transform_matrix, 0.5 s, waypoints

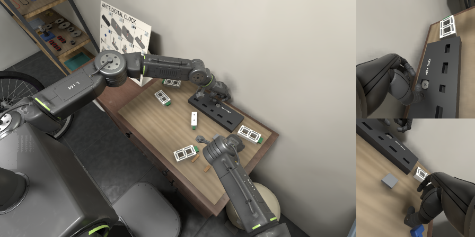R 519 -181 46, 0 1 -100, 100 -3 0, 24, tips 14 14 91, 13 65 91, 5 36 63, -8 34 56, -18 33 51. L 670 -21 57, 0 0 -100, -71 71 0, 11, tips 14 -23 91, 14 -56 91, 5 -37 61, -8 -33 54, -18 -34 47. Base. Camera 244 -268 696, 32 42 -85, 70 -71 -9
right matrix: 0.035 0.999 -0.001 0.519 0.999 -0.035 0.006 -0.181 0.006 -0.002 -1.000 0.046; gripper: 0.024; thumb: 0.014 0.014 0.091; index: 0.013 0.065 0.091; middle: 0.005 0.036 0.063; ring: -0.008 0.034 0.056; little: -0.018 0.033 0.051
left matrix: -0.708 -0.706 0.003 0.670 -0.706 0.708 0.001 -0.021 -0.002 -0.001 -1.000 0.057; gripper: 0.011; thumb: 0.014 -0.023 0.091; index: 0.014 -0.056 0.091; middle: 0.005 -0.037 0.061; ring: -0.008 -0.033 0.054; little: -0.018 -0.034 0.047
base: 0.000 0.000 0.000

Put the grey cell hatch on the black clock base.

right matrix: 0.035 0.999 -0.001 0.519 0.999 -0.035 0.005 -0.181 0.005 -0.002 -1.000 0.046; thumb: 0.013 0.014 0.091; middle: 0.005 0.036 0.062; ring: -0.008 0.034 0.055
left matrix: -0.709 -0.705 0.001 0.670 -0.705 0.709 0.000 -0.022 -0.001 0.000 -1.000 0.068; thumb: 0.015 -0.023 0.091; index: 0.014 -0.055 0.091; middle: 0.005 -0.037 0.062; ring: -0.008 -0.033 0.056; little: -0.017 -0.033 0.050
